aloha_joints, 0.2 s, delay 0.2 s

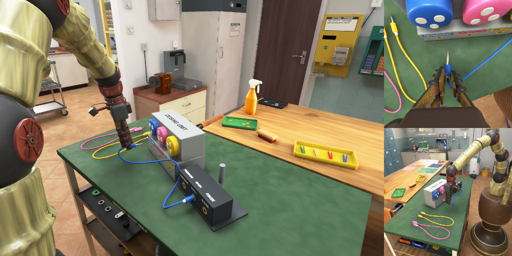R joints -47 9 29 85 -8 54 72, 460 417 94, 12 -4 -99, -34 -94 -1, 14. Torso joints 120. Base. Camera 56 -280 531, 68 60 -43, 67 -75 1
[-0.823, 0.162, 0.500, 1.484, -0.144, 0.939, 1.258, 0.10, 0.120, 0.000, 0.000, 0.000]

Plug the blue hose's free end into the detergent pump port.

[-0.822, 0.230, 0.521, 1.448, -0.140, 0.873, 1.226, 0.00, 0.120, 0.000, 0.000, 0.000]
